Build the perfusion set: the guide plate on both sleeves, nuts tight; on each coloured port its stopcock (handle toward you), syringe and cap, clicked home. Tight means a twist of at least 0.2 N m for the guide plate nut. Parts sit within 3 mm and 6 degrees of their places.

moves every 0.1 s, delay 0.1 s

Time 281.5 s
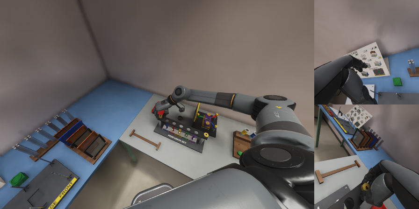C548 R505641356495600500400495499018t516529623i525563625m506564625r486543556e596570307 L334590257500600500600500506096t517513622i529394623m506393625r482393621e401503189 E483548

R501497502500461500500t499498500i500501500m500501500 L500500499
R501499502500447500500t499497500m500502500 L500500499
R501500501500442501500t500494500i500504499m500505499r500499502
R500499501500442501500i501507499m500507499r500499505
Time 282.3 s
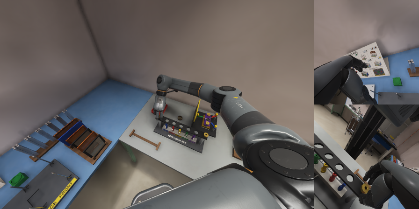C548 R505640356499600496494496400034t516522623i526573625m506572625r487540564e558571324 L334590257500600500600500506096t517513622i529394623m506393625r482393621e401503189 E483548

R499500501501441500500t501500501r500500502
R500500500500441499500e476479505
R499501500500441499500e483473505
R500501500500442500500
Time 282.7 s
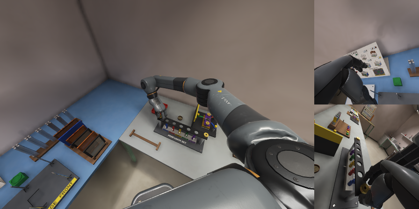C548 R504640356502600497572496431033t517522624i526572625m506572625r487540566e547562327 L334591257500600500600500506096t517513622i529394623m506393625r482393621e401503189 E483548

R500501499500442500500
R500501500500442501500
R500500500500442501500
R500500499499443500500 L501499500
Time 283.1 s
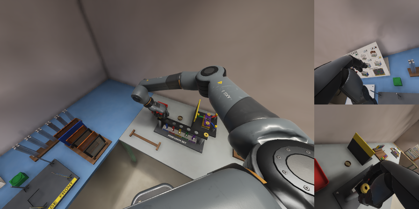C548 R504641356503600501599497511033t517522624i526572625m506572625r487540566e551552328 L334591257500600500600500506096t517513622i529394623m506393625r482393621e401503189 E483548

R500500499499443500500
R501501499499443501500
R501502498499443501500
R501503498499446501500e531476492
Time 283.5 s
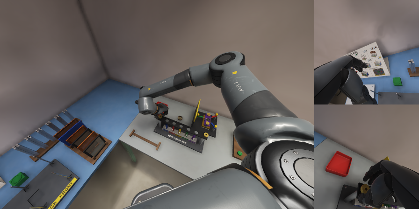C548 R504641356502600503555496583033t517522624i526572625m506572625r487540566e562541327 L334591257500600500600500506096t517513622i529394623m506393625r482393621e401503189 E483548

R501502498500466501500
R501500499500488500500
R500500501500499500500
R499500501
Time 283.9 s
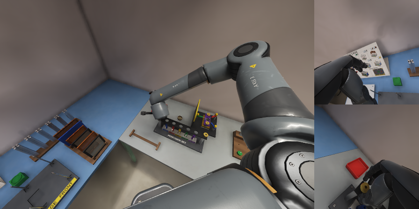C548 R504641355501600504516496599033t517522624i526572625m506572625r487540566e566537325 L334590257500600500600500506096t517513622i529394623m506393625r482393621e400503189 E483548

Rt500504500i500498500m500497500
Rt500506500i500496500m500495500
R501499500500501500500t500506500i500496500m500495500
R500499500500503500500t500505500i500496500m500495500
